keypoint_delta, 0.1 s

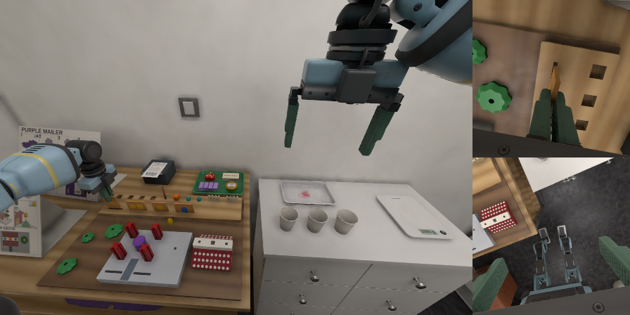R 149 138 259, 0 100 0, 98 0 -21, 110. L -484 493 479, 0 100 0, 12 0 99, 4. Base. Camera 580, 0 54 84, 100 0 0

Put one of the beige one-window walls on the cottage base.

R500500500 L509482490502500495498500505 B500500500
